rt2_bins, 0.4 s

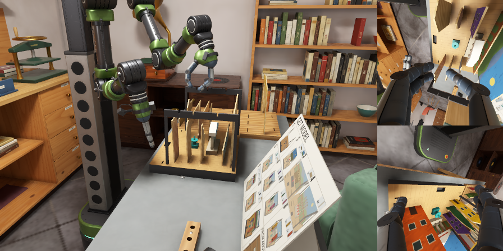R 315 -379 126, -1 56 -83, -35 77 53, 126, tips 0 -75 145, 12 74 146, -12 74 146. L 465 -247 259, -29 -32 -90, 96 -6 -29, 23, tips 0 21 146, 12 -20 146, -12 -20 147. Base. Camera 660 -1306 529, -19 91 -38, 98 21 0

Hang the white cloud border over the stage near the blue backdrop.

0 128 128 128 128 128 128 0 128 128 128 128 128 128 128 128 128 140 202 127 135 133 124 207 128 128 128 128 128 128 128 128 128 128 128 128
